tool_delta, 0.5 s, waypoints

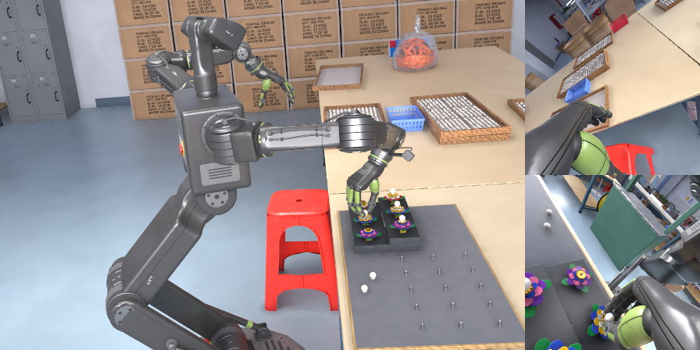R 225 743 1623, 0 100 -1, -90 0 -43, 7, tips 15 36 123, 22 59 126, 4 56 124, -13 53 122, -28 55 109. L 1 561 2231, 0 100 0, -98 0 -21, 96, tips 15 12 123, 21 -106 124, 4 -106 125, -13 -107 122, -28 -104 102. Base. Camera 815, -3 35 94, 100 9 0

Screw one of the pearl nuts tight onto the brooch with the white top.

R501500500500501545493t503521492i498484494m500494497r500500500l500499500 L500500500500500500500 B500500500
